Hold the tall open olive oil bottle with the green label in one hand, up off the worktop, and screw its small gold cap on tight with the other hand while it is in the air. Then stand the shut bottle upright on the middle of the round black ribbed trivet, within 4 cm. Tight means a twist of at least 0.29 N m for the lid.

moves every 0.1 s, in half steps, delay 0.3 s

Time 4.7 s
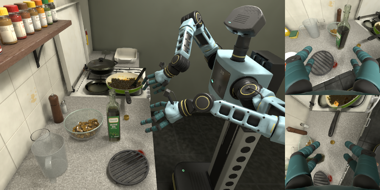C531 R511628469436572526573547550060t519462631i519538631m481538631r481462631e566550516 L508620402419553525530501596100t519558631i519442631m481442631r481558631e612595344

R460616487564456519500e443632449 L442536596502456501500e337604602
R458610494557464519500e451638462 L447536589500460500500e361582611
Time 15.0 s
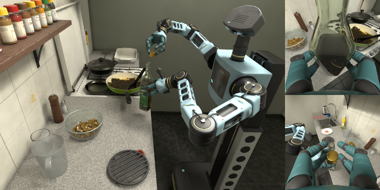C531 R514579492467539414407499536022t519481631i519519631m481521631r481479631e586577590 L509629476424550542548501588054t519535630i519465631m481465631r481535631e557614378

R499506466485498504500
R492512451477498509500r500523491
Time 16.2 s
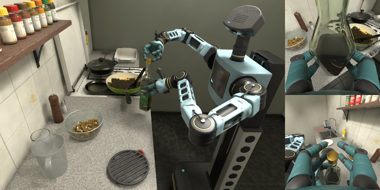C531 R510583478465516408407500536022t519481631i519519631m481521631r481479631e577581587 L509629476424550542548501588054t519535630i519465631m481465631r481535631e557614378

R500502493529500489500
R502506497526500491500
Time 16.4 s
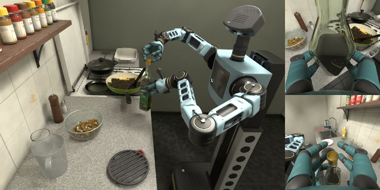C531 R509583476465520408407500536022t519481631i519519631m481521631r481479631e577578585 L509629476424550542548500588054t519535630i519465631m481465631r481535631e557614378

R503508499519500494500
Rm500473489r500526489
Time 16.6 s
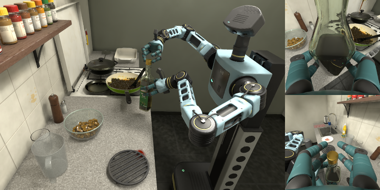C531 R509584475466529410406500535022t519481631i519519631m481521631r481479631e577573583 L509629476424550542548500588054t519535630i519465631m481465631r481535631e557614378

hold
hold
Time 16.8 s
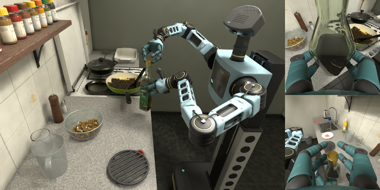C531 R509584475467536413406501535022t519481631i519519631m481521631r481479631e576570582 L509629476424550542548500588054t519535630i519465631m481465631r481535631e557614378

R504498498m500473488r500526488
Rr500527488
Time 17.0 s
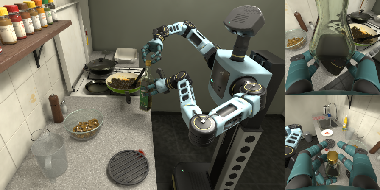C531 R509585475468539414406500535022t519481631i519519631m481521631r481479631e576570581 L509629476424550542548500588054t519535630i519465631m481465631r481535631e557614378

Rt500496500i500504500m500475489r500524489
Rt500489500i500511500m500483492r500516492
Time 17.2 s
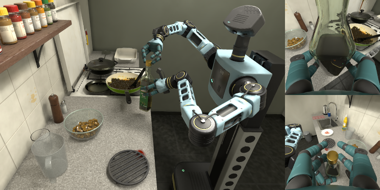C531 R509585476468539414406500535022t519481631i519519631m481521631r481479631e576570581 L509629476424550542548501588054t519535630i519465631m481465631r481535631e557614378

Ri500510500m500485492r500514492
Rm500487493r500513493
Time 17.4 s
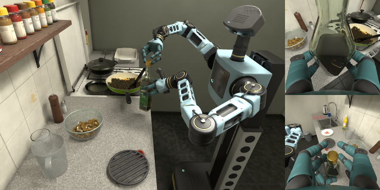C531 R509585475468539414406500535023t519481631i519519631m481521631r481479631e576570581 L509629476424550542548501588054t519535630i519465631m481465631r481535631e557614378

Rm500488494r500512494
Rm500490495r500511495
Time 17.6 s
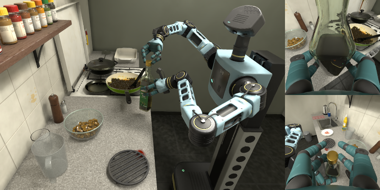C531 R509585475468539414406500535035t519474631i519525631m481521631r481478631e576570581 L509629476424550542548501588054t519535630i519465631m481465631r481535631e557614378

Rm500491496r500509496
R506500499503500499500m500493498r500508498
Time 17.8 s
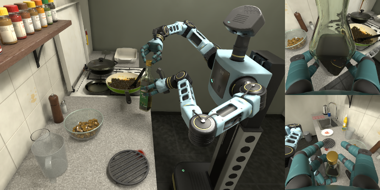C531 R509585475468539414406500535043t519470631i519529631m481521629r481478629e576570581 L509629476424550542548501588054t519535630i519465631m481465631r481535631e557614378

R504502498506498499500m500494499r500506499
R504502498521492495500m500496499r500505499
